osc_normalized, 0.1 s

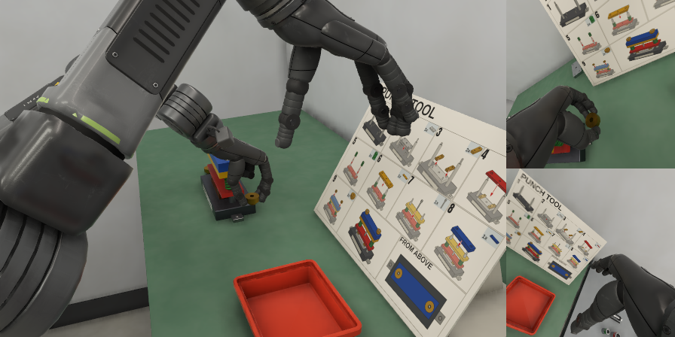R 614 -250 327, 0 0 -100, 100 0 0, 96, tips 15 -12 123, 21 106 124, 4 106 125, -13 107 122, -28 104 102. L 593 96 83, 0 0 -100, -96 -29 0, 20, tips 15 -30 123, 24 -66 125, 6 -65 125, -10 -43 56, -22 -42 51. Base. Camera 423 -657 483, 21 89 -40, 96 -26 -7

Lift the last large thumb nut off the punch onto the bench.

[0.000, 0.000, 0.000, 0.000, 0.000, 0.000, -1.00, 0.000, 0.000, 0.000, 0.000, 0.000, 0.000, 0.000, 0.000, 0.000, 0.000, 0.000, 0.000, 0.000, 0.000, 0.000, 0.003, -0.006, -0.105, 0.002, -0.003, -0.008, 0.89, 0.000, 0.000, 0.000, 0.000, 0.000, 0.000, 0.000, 0.000, 0.000, 0.000, 0.000, 0.000, 0.000, 0.000, 0.000, 0.000, 0.000, 0.000]
